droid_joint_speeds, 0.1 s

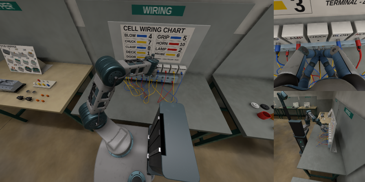R joints 30 108 28 88 -30 30 114, -95 -555 205, -5 -63 -78, -66 60 -44, 3, tips 0 -8 154, 9 0 154, 0 14 156, -15 0 156. Torso joints 590. Base. Head -83 52. Camera -51 88 736, 7 -62 -78, -99 -12 0

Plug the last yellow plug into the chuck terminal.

[0.20, -0.22, 0.18, -0.24, -0.11, 0.09, -0.04, 1.00, 0.000, 0.000, 0.000, 0.000, 0.000, 0.000, 0.000, 0.000, 0.000, 0.000, 0.000, 0.000, 0.000, 0.000, 0.000, 0.00, 0.00, 0.00]
